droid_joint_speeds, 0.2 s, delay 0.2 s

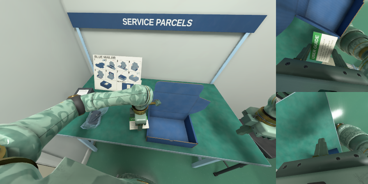R joints 48 64 -40 106 115 -123 -15, 438 -388 157, 0 0 -100, -100 0 0, 0. L joints 60 25 -68 118 116 -141 67, 369 82 131, 1 2 -100, -94 -35 -1, 69. Torso joints 350. Base. Head 16 45. Camera 140 23 589, 68 20 -70, 28 -96 0

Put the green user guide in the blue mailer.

[-0.01, 0.00, 0.00, -0.01, -0.01, 0.01, -0.01, 1.00, 0.10, -0.76, 0.04, -0.87, -0.17, -0.03, -0.46, 0.40, 0.003, 0.000, 0.000, 0.00, 0.00, 0.00]
